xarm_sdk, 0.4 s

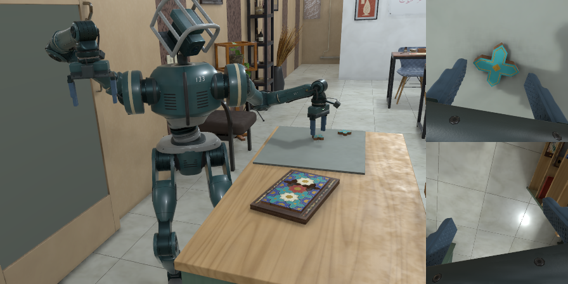R 412 -290 1153, 0 0 -100, 0 100 0, 110. L -16 611 851, 1 2 -100, 58 -81 -1, 74. Base. Camera 1574 -29 1384, -94 8 -32, 10 99 -5
right.set_servo_cartesian([412.4, -290.5, 1153.5, 180.0, 0.0, -180.0])
right.set_gripper_position(850)
left.set_servo_cartesian([-16.3, 611.2, 850.8, -179.5, -0.8, 35.7])
left.set_gripper_position(573)
base.move(0.0, 0.0, 0.0)

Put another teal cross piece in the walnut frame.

right.set_servo_cartesian([412.6, -290.6, 1153.7, 180.0, 0.0, -180.0])
left.set_servo_cartesian([-16.7, 611.2, 833.1, -179.4, -0.8, 35.7])
base.move(0.1, -0.1, 0.0)
